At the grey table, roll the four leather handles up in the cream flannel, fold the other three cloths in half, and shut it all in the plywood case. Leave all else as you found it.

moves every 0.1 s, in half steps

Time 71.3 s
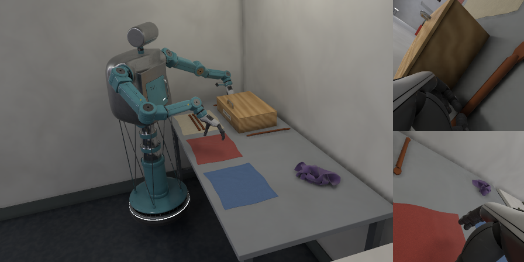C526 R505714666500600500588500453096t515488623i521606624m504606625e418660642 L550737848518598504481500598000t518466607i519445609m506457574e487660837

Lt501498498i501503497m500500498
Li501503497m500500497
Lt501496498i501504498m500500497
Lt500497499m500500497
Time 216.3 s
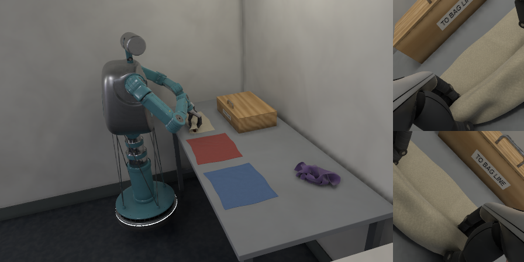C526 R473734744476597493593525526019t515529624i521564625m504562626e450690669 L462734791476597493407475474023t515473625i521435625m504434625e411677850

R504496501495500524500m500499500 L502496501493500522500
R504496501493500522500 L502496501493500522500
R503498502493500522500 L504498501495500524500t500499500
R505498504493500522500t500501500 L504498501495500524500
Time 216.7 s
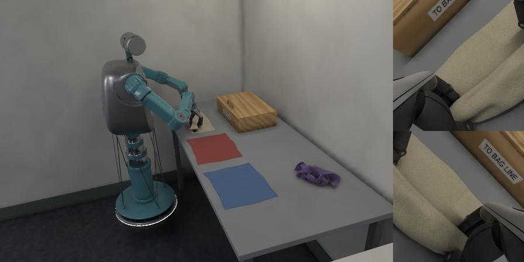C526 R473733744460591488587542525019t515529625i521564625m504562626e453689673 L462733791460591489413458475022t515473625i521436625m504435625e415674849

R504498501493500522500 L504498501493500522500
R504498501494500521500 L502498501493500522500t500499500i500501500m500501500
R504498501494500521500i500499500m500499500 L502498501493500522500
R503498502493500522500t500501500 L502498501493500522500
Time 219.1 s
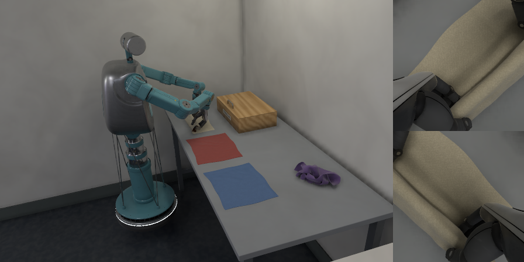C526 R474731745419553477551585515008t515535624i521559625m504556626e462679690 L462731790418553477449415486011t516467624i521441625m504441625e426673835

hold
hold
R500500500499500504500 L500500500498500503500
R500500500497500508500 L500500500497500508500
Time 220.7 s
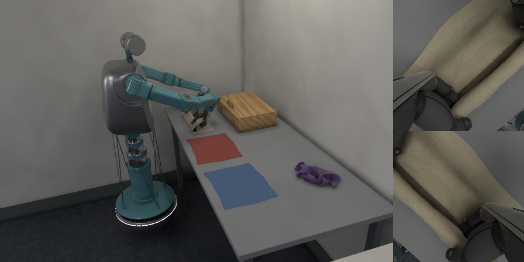C526 R473730744409531474530595508007t515535624i521559625m504555625e464672702 L461730790409531474470405491010t516467624i521441625m504443625e432672823

hold
hold
L497500500
L497498500500500497500t500502500i500498500m500496500
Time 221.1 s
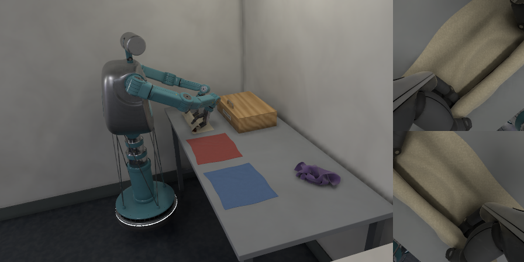C526 R473730744409531474530595509007t515535624i521559625m504555625e464673702 L461730790409532474470405491010t516467624i521441625m504442625e432672823

L497494500501500496500t500505500i500494500m500492500
L497490500501500496500t500507501i500491500m500490500
L500492500501500496500t500506501i500492500
L500494500i500494500m500495500
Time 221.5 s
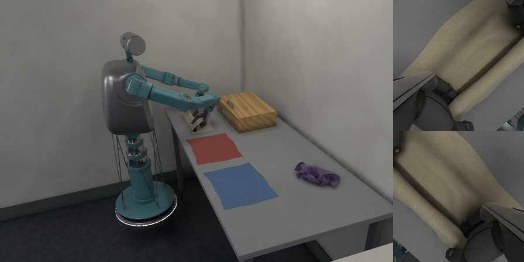C526 R473730744409531474530595508007t515535624i521559625m504555625e464673702 L461728790410535474466406490026t515473625i521432625m504432625e431672827

Lm500498500
Lt500501500
Li500501500
Li500502500m500501500
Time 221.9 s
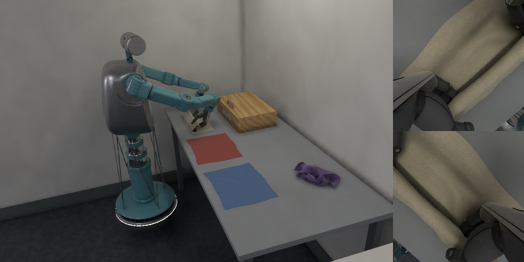C526 R473730744409531474530595508007t515535624i521559625m504555625e464673702 L461728790410535474466406490029t515474625i521430625m504431625e430672827

hold
L499500502
L498500506i500501500
L497500510i500501500
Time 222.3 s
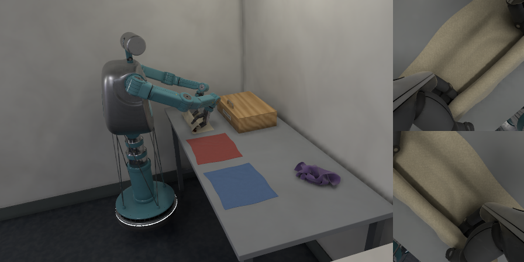C526 R473730744409531474530595509007t515535624i521559625m504555625e464673702 L461728791410535474466406490028t515474625i521431625m504432625e430672828

L496500515
L495500516i500501500
L494500518
L496500519
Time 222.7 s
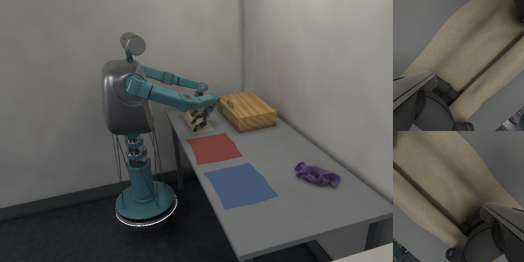C526 R473730744409531474530595508007t515534624i521559625m504555625e464673702 L460728795410535474466406490028t515474625i521432626m504432625e429672830

L496500519
L495500516
L495500516
L496502519
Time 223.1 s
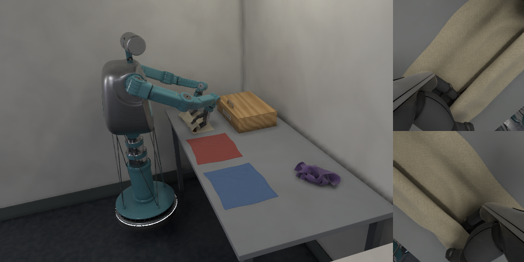C526 R473730744409531474530595508008t515534624i521559625m504555625e464673702 L459728798410535474466406490027t515474625i521432626m504432625e428672833

Rt500495501i500505501m500510500 L496502519
Rt500489501i500511501m500515500 L495500516
Rt500484501i500518500m500523500 L497500510
R500502500t500483500i500520499m500529499 L502502497
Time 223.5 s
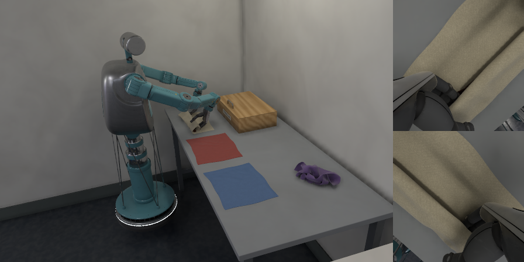C526 R473729744409532474531595509028t515522625i521569625m504562623e464672702 L458728801410535474466406490027t515474625i521432625m504432625e426672835

Ri501520499m500529499 L505502494
Ri501516499m500528499 Li500499500
R504516498i501512500m500532499
Rm500532499
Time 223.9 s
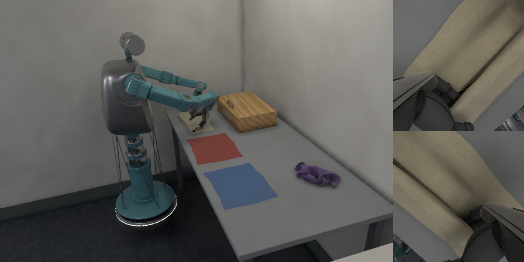C526 R472728745409533474532594509048t515514624i521581624m504573623e465672700 L458728800410535474466406490028t515474625i521431626m504432625e427672835

Rm500532498
Rm500530497
Ri500507501m500529497 Li500501500
hold
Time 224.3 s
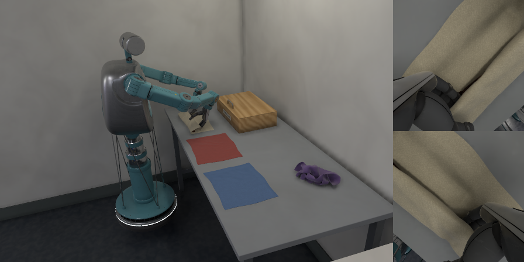C526 R472727745410534474533594509052t515513624i521582625m504578624e465672700 L457728800410535474466407490028t515474625i521431626m504432625e427672835

Ri500506501m501528497
Rm501528497
Ri500506500
Rm501529497
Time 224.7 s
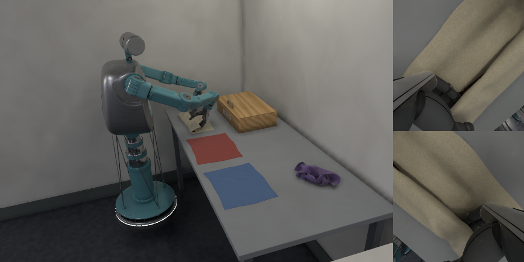C526 R473727745410534474533594509052t515513624i521582626m504578625e465672700 L458728800410535474466406490027t515474625i521432626m504432625e427672835

Ri500505500
hold
hold
hold
R504518495i500504500
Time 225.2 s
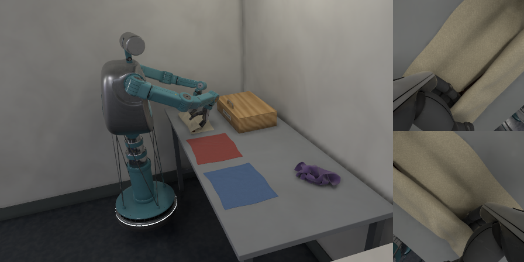C526 R473727745410534474533594509052t515513624i521582626m504578625e465672700 L458728800410535474466407490027t515474625i521432626m504432625e427672835

R504516495
hold
R502516497i500497500
Ri500495500
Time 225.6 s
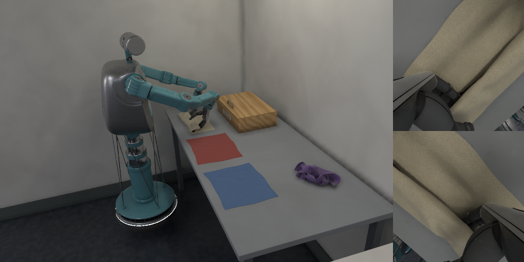C526 R473727745410534474533594509054t515513624i521585626m505580625e465672700 L458728800410535474466406490027t515474625i521432626m504432625e427672835

hold
hold
hold
hold
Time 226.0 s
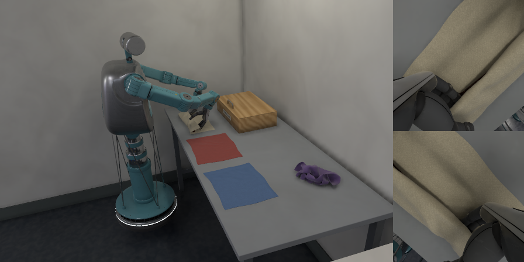C526 R473727745409533474532594509052t515513624i521581626m505581625e465672700 L458728800410535474466406490027t515474625i521432626m504432625e427672835

Rm500526497
hold
hold
hold
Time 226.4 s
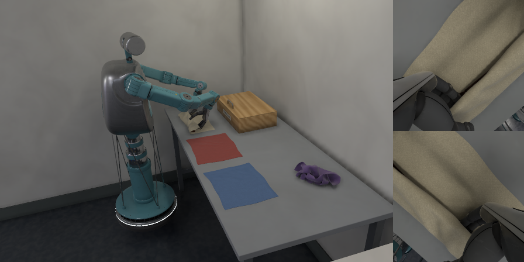C526 R473727745409533474532594509052t515513624i521581626m504581625e465672700 L458728800410535474466406490027t515474625i521432626m504432625e427672835

Rm499526497
R504518498500500503500
R502514497503500492500e506496479
R501510496508500483500e512492451
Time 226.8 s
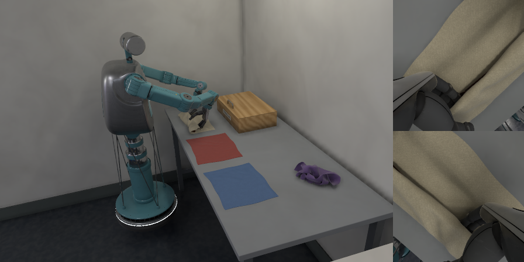C526 R473727745412539474538592510053t515513624i521581626m504581624e466672698 L458728800410535474466406490027t515474625i521432626m504432625e427672835

R498510493508500479500m500526498e509496444
R495512494508500479500m500524499
R496512495505500486500m500522499
hold
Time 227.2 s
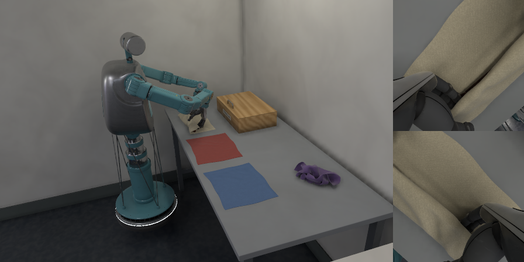C526 R472728744418552476550586515054t515513624i521581626m504584624e467671688 L458728800410535474466406490027t515474625i521432626m504432625e427672835

Rm499520500
Rm499519500
Rm499519501
Rm499517500
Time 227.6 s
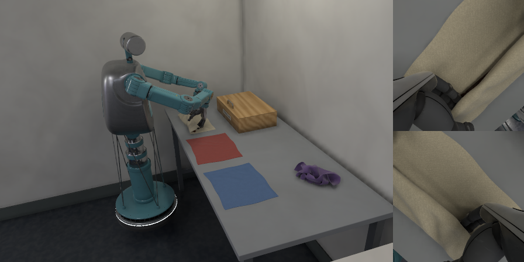C526 R472728744418552476550585515054t515513624i521581626m504585626e467671687 L458728800410535474466406490027t515474625i521432626m504432625e427672835

Rm499516500
Rm499515500
Rm499514500
Rt500501500i500498500m500510500 Lt500501500i500499500m500498500
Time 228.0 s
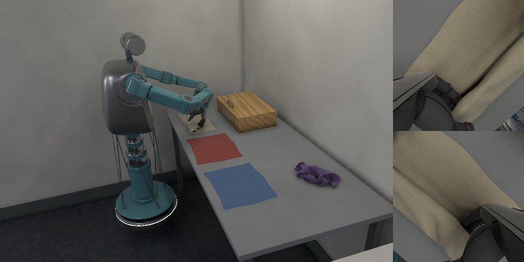C526 R472728744418552476550585515054t515513624i521581626m504584626e467671687 L458728800410535474466406490027t515474625i521432626m504432625e427672835

R501508498500500500500t500505500i500495500m500498500 L504500501501500496500t500506500i500494500m500493500
R503506500501500496500i500495500m500496499 L507498500503500490500
R504500498503502492500i500495500m500495499 L512496501505500484500
R506494499503502490500t500503500m500495500 L513494502506500479500
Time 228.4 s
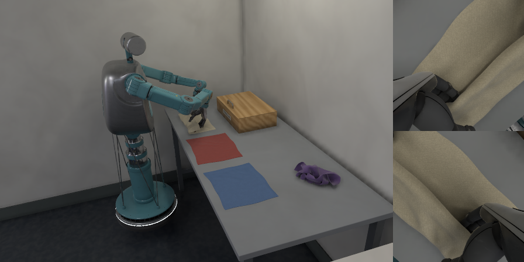C526 R473728744420556478554583516044t515518624i521575626m504579625e467671686 L460728801414544475458410488039t515480625i521426626m504425625e426672837

R509492502504500485500t500500499m500499500 L516494502507500478500
R512492504505500484500t500508499i500494499m500498500 L516496502508500476500
R514496505505500484500t501516497i500488498m500495499 L517498500508500476500
R516498505506500482500t501517497 L516498499505500476500
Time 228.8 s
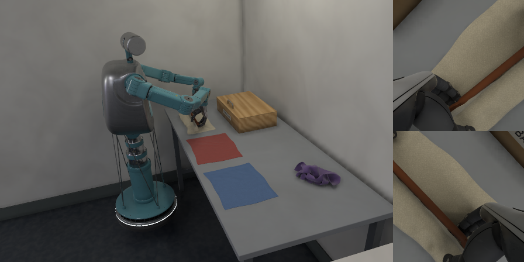C526 R476727745428566480563575518027t516528623i521567624m504574625e468670683 L464727801423560478443420484040t515480625i521426626m504425625e423671841

R518500503506500479500t500495501i500505501m500499500 L517498498505500476500
R519500504506500479500t499488502 L518498499507500478500
R518498506506500479500i500509501 L517496498507500478500
R519498504506500479500 L517494498505500476500
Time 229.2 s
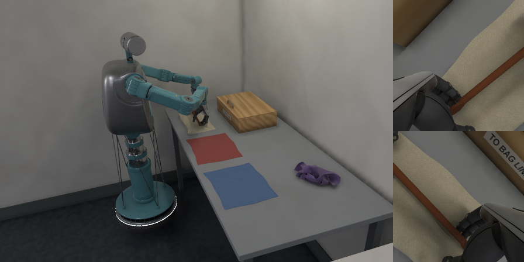C526 R480727746439577483574564521039t515520624i521574626m504574625e468669680 L468727801434573481430432480040t515480625i521426626m504425625e421670844

R519496504506500479500 L515494496506500475500
R519494504506500479500 L516492495508500476500
R519494504506500479500 L516492495507500478500
R519494504507500480500 L516492495505500476500
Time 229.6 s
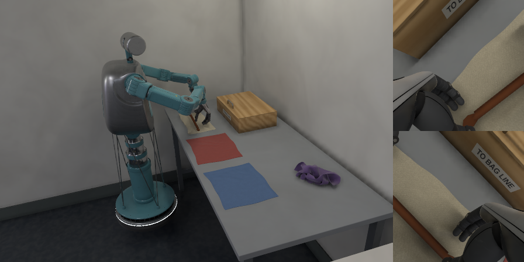C526 R485726747451586486583551524040t515520624i521574625m504575625e468668678 L472726800448584485419446477040t515480625i521426626m504425625e420670847

R518494503507500480500 L515492494505498476500
R518494503506500479500 L515492494507500478500e497494508
R519494502506500479500 L516492495507500478500e497492508
R519494504506500479500 L516490495506500475500
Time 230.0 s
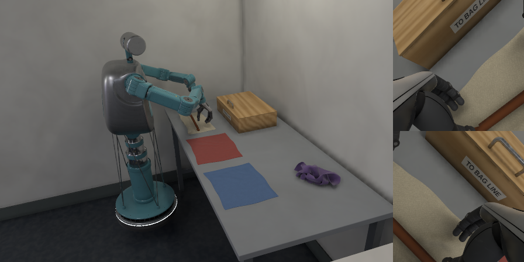C526 R489725748465593490590536526040t515519624i521574625m504575625e468668675 L476724799463592490411462475040t515480625i521426626m504425625e419669848

R519494504506500479500e502492491 L515490494506500475500
R518494503504500481500 L515492494507500478500
R516494502505500484500 L512494494506500482500
R509498502503500490500 L508496496504500488500
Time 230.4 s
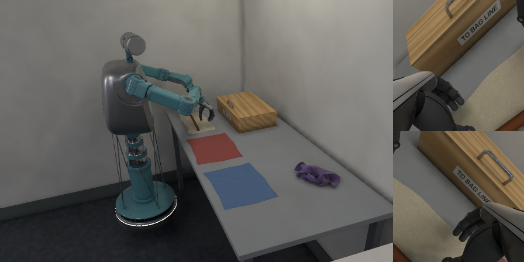C526 R493724749477597494593523527040t515519624i521574625m504575625e468667673 L479722798478597494406477473040t515480625i521426626m504425625e418669849

R504500501502500494500 L504498498502500494500
R502500501 L503500500500500497500
hold
L500500500
hold
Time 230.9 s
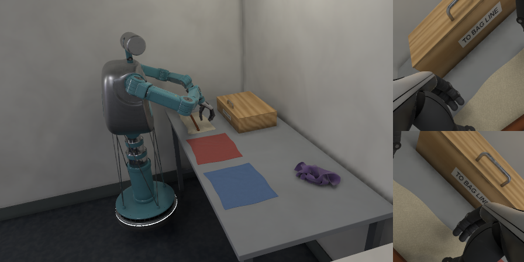C526 R494724749479598494594522527040t515519624i521574625m504575625e468667673 L480722798480598494406479473040t515480625i521426626m504425625e417670849

R498502499501500498500t500495500i500504500m500504500 L497502500501500498500t500504500i500496500m500497500
R491502498503500492500t500490500i500510500m500510500 L494504498503500492500t500510500i500491500m500491500
R482504497504500485500 L488504496504500485500t500510500i500491500m500491500
R476506495504502481500 L483506492506500479500
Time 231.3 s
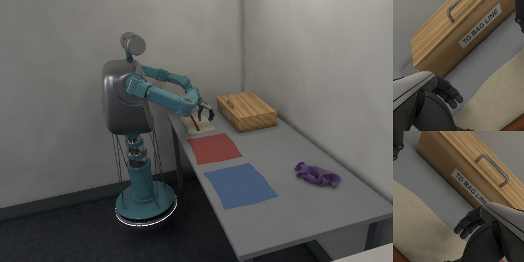C526 R492724749485599496595516527055t515512624i521582625m504582625e467668671 L479723797486599496405485473054t515488625i521419626m504418625e416671850

R472508497505502476500 L480508493508500476500i500497500
R470508497506500475500 L480508490508500476500
R472508497508500476500 L480510490506500475500
R474512495507500478500 L482514491505500476500
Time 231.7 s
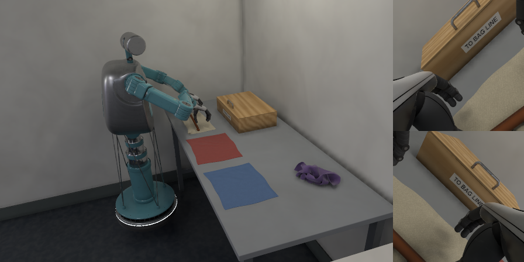C526 R487726748502600501596498527059t515510624i521584625m504584625e464672667 L476724796504600501404504473060t515491625i521416626m504416625e411675851

R477518498504500481500 L483518492506500482500
R486522499504500488500 L489522494504500488500
R493526500502498494500 L495526496e494510498
R497528498 L497528498e497506498
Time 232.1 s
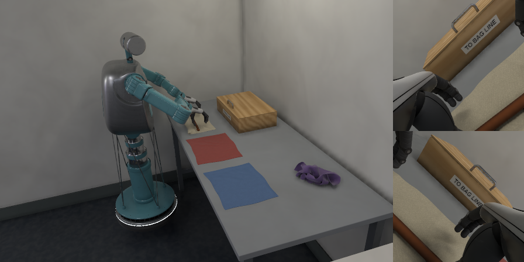C526 R484730748512599504595487527060t515510624i521584625m504584625e461677666 L473729795513599504405514473060t515491625i521416626m504416625e408678851

R498524499 L498524499e497506498
R500518500 L499518502
R500512500 L499512502
L500506500
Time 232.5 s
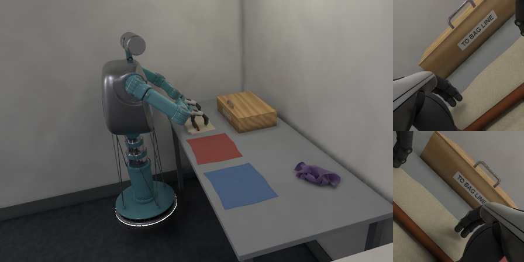C526 R484734748512599504595487527059t515510624i521584625m504584625e460678666 L473733795513599504405514473060t515491625i521416626m504416625e408679850

hold
hold
hold
R503500502 L503500502
R508500503t501499501 L508500503
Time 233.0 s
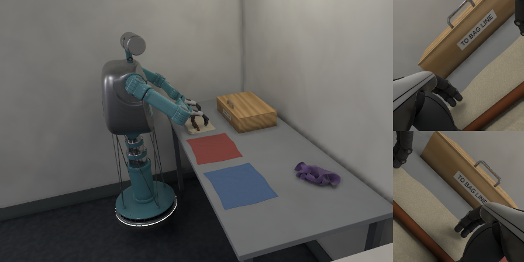C526 R484734748512599504595487527060t515510624i521584625m504584625e460678667 L473733794513599504405514473060t515491625i521416626m504416625e408680850

R510500503e506494505 L512500504
R513502502e506492505 L513500502
R515502504 L515500504
R515502504t500502500 L515500504
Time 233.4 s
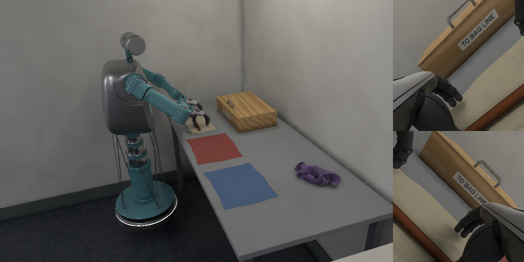C526 R486734749512599504595488527062t515507625i521584625m504584625e461677667 L476733795513599504405514473060t515491625i521416626m504416625e409679850

R515504504 L515500504
R515504504t500503499 L515498504
R515504504 L516500505
R516504502 L515500504
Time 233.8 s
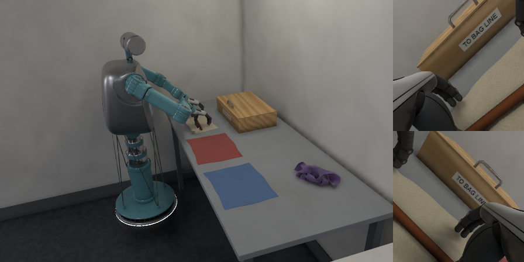C526 R489734750512599504595488527060t515509624i521584625m504584625e461676668 L479733796513599504405513473060t515491625i521416626m504416625e410679849

R515502504t500502500 L514500505
R515502504t500502500 L514500505
R510502503 L510500503
R507502500 L507500500
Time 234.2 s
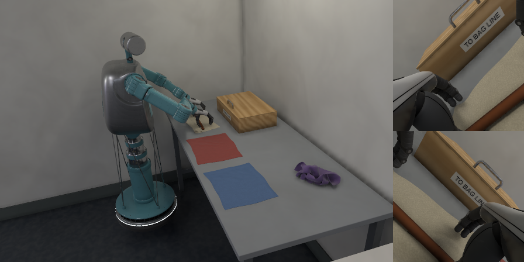C526 R492734750512599504595488527060t515509624i521584625m504584625e462676669 L482733797513599504405513473060t515491625i521416626m504416625e411678849

hold
Rt500502501
hold
Rt500501501
hold
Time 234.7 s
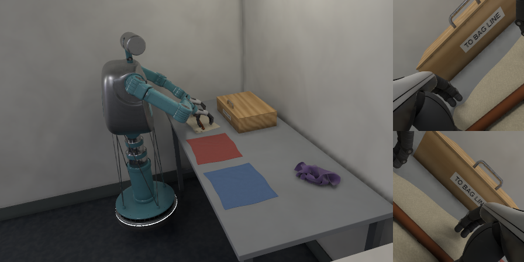C526 R493734750512599504595488527059t515510625i521584625m504584625e462676669 L482733797513599504405514473060t515491625i521416626m504416625e411678849

R502500501t500495500i500506500m500505500 L502498501t500506500i500494500m500494500
R504494501499502502500t500487499i500511500m500511500 L503490502499500502500t500511500i500489500m500489500
R504484501t500484499i500512500m500512500 L504482501t500512500i500489500m500488500
R502476501499500504500t500489499i500507500m500508500 L503476500499500504500
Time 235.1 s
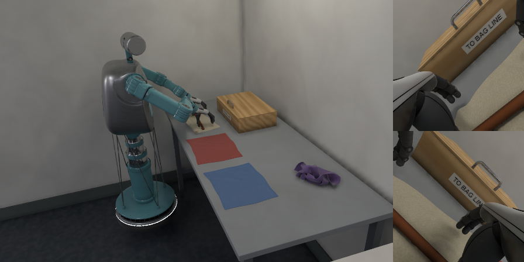C526 R493732750511599503596489527083t515497624i521595626m504595625e462675669 L483731797512599503405512473082t515502625i521405626m504405625e411677849

R496478499t500496500 L494478498498500506500m500497500
R487484498499500504500t500501500 L482484494498500506500e505488506
R479492494498500506500 L475494494499500504500
R476498492498500506500e502494494 L472498491499500504500
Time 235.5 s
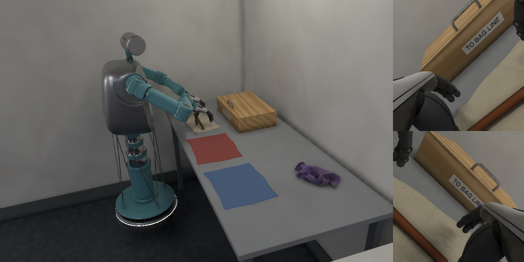C526 R490729750507600502596493527085t515497624i521597625m504597625e463674669 L479728796508600502404509473085t515504625i521404626m504403625e412675850

R476500492 L472500491499500504500
R476500492498500503500 L472500491499500504500
R475500494499500504500 L472500494499500504500
R475500494499500504500 L472500494499500504500
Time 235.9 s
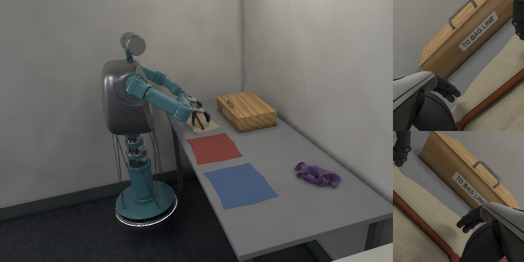C526 R485729748504600502596496527085t515497624i521597625m504597625e463674667 L473728795505600502404505473085t515504625i521404626m504403625e410676851

R479500494499500504500 L476502492499500504500
R485502496 L482502494
R491502498499500502500 L490500497
R496500499
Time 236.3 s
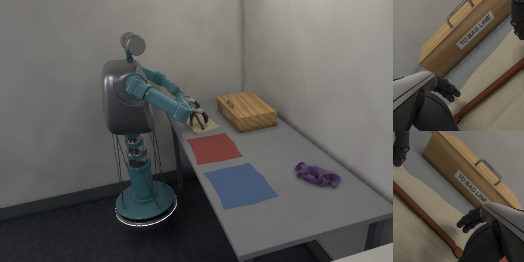C526 R482729747502600501596497527085t515497624i521597625m504597625e462675667 L469728793504600501404504473085t515504625i521404626m504403625e409677851

L500500500499500502500
hold
hold
R504500501 L500502500
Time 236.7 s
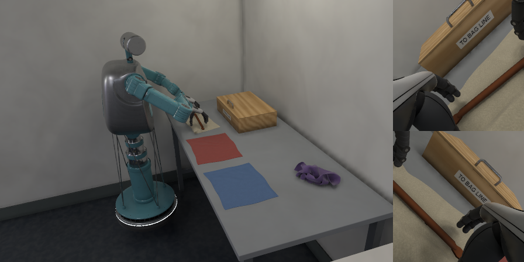C526 R482729747502600501596498527085t515497624i521597625m504597625e462675667 L469728793503600501404503473085t515504625i521404626m504403625e409677851

R506502502 L500502500501500498500
R510502503501500498500 L500504500
R512502504 L501506498
R514504505500500497500 L501506498
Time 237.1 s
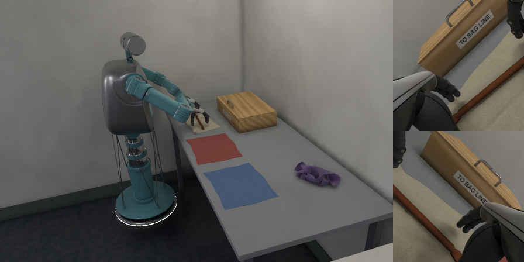C526 R484730748503600501596497527085t515497624i521597625m504597625e462675667 L469729793504600501404504473085t515504625i521404626m504403625e409677851

R514504505 L500506500501500498500
R514502505501498498500 L500506500
R515502504 L500506500
R510502503501500498500 L500504500
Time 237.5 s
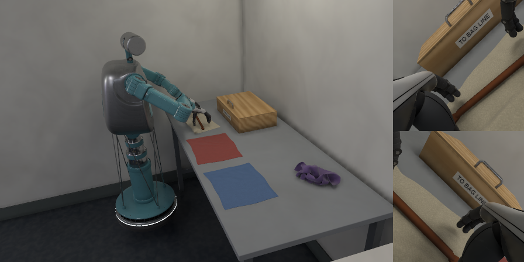C526 R487730749504600501596496528085t515497624i521597625m504597625e463674668 L470730793504600502404505473085t515504625i521404626m504403625e409678851

R506502502
L500502500
hold
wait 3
R500502500 L500502500
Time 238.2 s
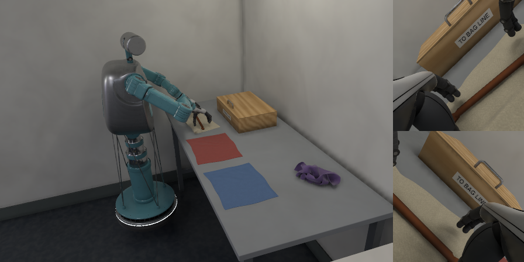C526 R487730749505600502596495528085t515497624i521597625m504597625e463675668 L470730793504600502404505473085t515504625i521404626m504403625e409678851

R500504500
R500504500 L500504500
R500504500
L500504500
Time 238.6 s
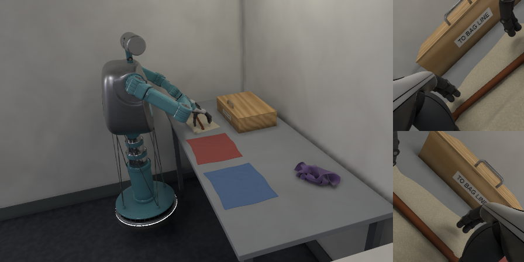C526 R487731749505600502596495528085t515497624i521597625m504597625e462675668 L470731793504600502404505473085t515504625i521404626m504403625e409678851

R500504500
R497504500 L498504499
R496504499 L496504499
R496504499 L494504498
